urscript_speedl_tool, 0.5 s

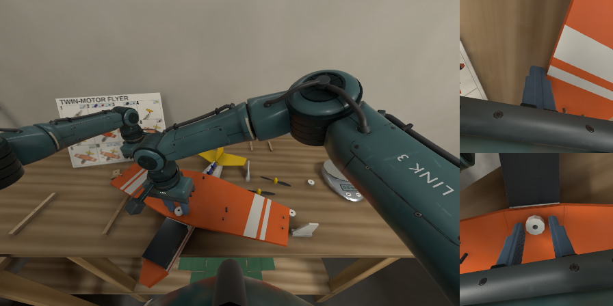R -146 402 257, 3 100 2, -97 2 23, 34. L -338 429 476, 0 100 1, -15 1 -99, 0. Base. Head 0 38. Camera 494, 0 62 79, 100 0 0

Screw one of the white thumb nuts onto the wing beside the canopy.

speedl(in_tool([-0.001, 0.004, 0.001, -0.02, -0.02, -2.24]), a=5) # right
rq_move(177) # right
speedl(in_tool([0.000, 0.000, 0.000, 0.00, 0.00, 0.00]), a=5) # left
rq_move(254) # left
set_base([0.000, 0.000, 0.000])
set_head([0.00, 0.00])
